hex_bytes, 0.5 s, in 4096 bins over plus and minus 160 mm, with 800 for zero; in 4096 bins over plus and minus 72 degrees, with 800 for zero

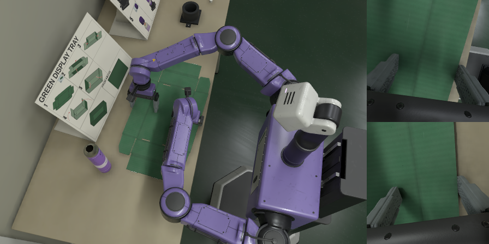R -197 1207 629, -5 97 -25, -97 1 24, 94. L -12 1208 564, 4 97 25, 97 2 -25, 94. Base. Camera 1225, -2 91 42, 100 3 0

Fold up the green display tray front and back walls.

80B7E67EE7C094D84100080B7E27EB7BC94E83C000800800800
